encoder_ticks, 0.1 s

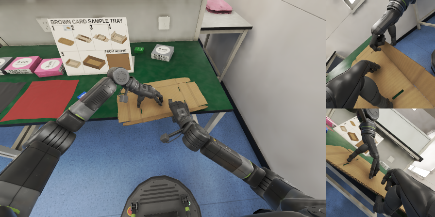R joints 21 31 -45 127 -18 -63 52, 477 -91 27, 51 9 -85, 84 15 52, 20, tips 17 22 107, 17 71 108, 6 44 74, -10 40 66, -21 39 60. L joints 64 20 -53 77 79 -74 -46, 539 16 15, 1 -3 -100, -4 100 -3, 96, tips 15 11 123, 21 -106 124, 2 -108 125, -13 -107 122, -28 -104 102. Torso joints 187. Base. Head -6 46. Camera 147 -8 529, 57 -7 -82, -10 -99 2
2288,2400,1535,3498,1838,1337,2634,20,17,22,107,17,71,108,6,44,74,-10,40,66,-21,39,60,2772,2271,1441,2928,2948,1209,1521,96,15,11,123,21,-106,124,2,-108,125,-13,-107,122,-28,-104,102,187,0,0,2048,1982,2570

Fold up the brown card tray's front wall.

2302,2385,1538,3500,1841,1308,2627,5,18,27,103,17,71,108,6,43,75,-10,40,67,-20,39,60,2765,2267,1434,2917,2944,1213,1515,96,15,7,124,21,-106,124,2,-110,126,-13,-107,122,-28,-104,102,187,0,0,2048,1981,2570
